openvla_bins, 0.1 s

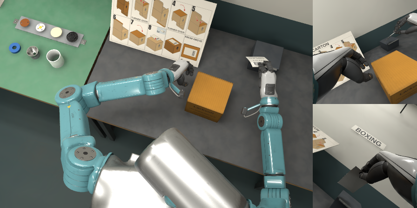R 402 -146 1208, 3 -70 71, 2 -71 -70, 0, tips 15 41 123, 21 50 125, 5 51 125. L 119 -98 1198, 40 31 86, -35 92 -17, 26, tips 15 -26 125, 21 -68 125, 4 -68 125. Base. Camera 2102, 0 -32 -95

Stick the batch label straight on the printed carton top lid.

120 131 124 130 123 115 0 128 128 128 128 128 128 128 128 128 128 128 128 128 128 128 72 128 128 128 128 128 128 128 128 128 128 128 128
